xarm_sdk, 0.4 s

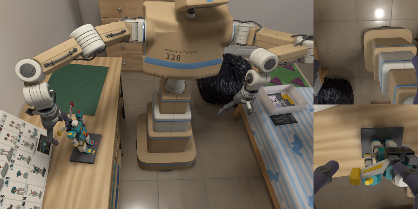R 446 -544 1044, 0 0 -100, -98 22 0, 77, tips 0 -46 146, 0 48 148. L 346 220 1026, 0 0 -100, 0 -100 0, 126, tips 0 75 146, 0 -74 147. Base. Camera 875 -231 1784, -61 9 -79, 6 100 7
right.set_servo_cartesian([446.1, -543.9, 1044.4, -179.7, 0.1, -102.4])
right.set_gripper_position(521)
right.move_thumb(0.0, -46.4, 145.7)
right.move_index(0.0, 47.6, 148.2)
left.set_servo_cartesian([345.8, 220.3, 1026.4, -180.0, 0.1, 0.0])
left.set_gripper_position(850)
left.move_thumb(0.0, 74.6, 146.0)
left.move_index(0.0, -74.0, 146.6)
base.move(0.0, 0.0, 0.0)

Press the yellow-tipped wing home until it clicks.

right.set_servo_cartesian([445.1, -544.2, 1068.1, -179.6, 0.1, -102.5])
right.set_gripper_position(514)
right.move_thumb(0.0, -45.7, 146.0)
right.move_index(0.0, 46.8, 147.1)
left.set_servo_cartesian([346.2, 220.2, 1026.1, -180.0, 0.2, 0.0])
base.move(0.2, -0.1, 0.0)
